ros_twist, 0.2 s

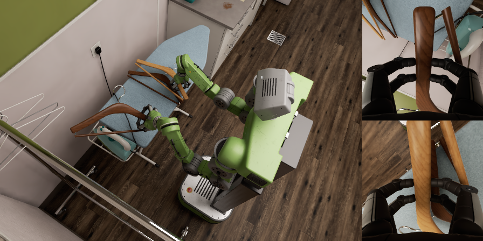R 530 -240 930, 0 -1 -100, 59 81 -1, 25, tips 18 -21 129, 18 20 129, -18 20 129, -18 -21 130. L 537 149 1124, 71 -19 -67, -10 93 -37, 24, tips 18 21 129, 18 -19 129, -18 -19 129, -18 22 130. Camera 154 625 2257, 16 -44 -88, -85 -51 10

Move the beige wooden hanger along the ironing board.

right_twist: {linear: {x: 0.011, y: 0.232, z: 0.004}, angular: {x: 0.00, y: -0.02, z: -0.23}}
right_gripper: {position: 0.010}
right_thumb: {thumb_x: 0.000, thumb_y: 0.000, thumb_z: 0.000}
right_index: {index_x: 0.000, index_y: 0.000, index_z: 0.000}
right_middle: {middle_x: 0.000, middle_y: 0.000, middle_z: 0.000}
right_ring: {ring_x: 0.000, ring_y: 0.000, ring_z: 0.000}
left_twist: {linear: {x: 0.074, y: 0.123, z: 0.120}, angular: {x: -0.32, y: -0.44, z: 0.45}}
left_gripper: {position: 0.009}
left_thumb: {thumb_x: 0.000, thumb_y: 0.000, thumb_z: 0.000}
left_index: {index_x: 0.000, index_y: 0.000, index_z: 0.000}
left_middle: {middle_x: 0.000, middle_y: 0.000, middle_z: 0.000}
left_ring: {ring_x: 0.000, ring_y: 0.000, ring_z: 0.000}
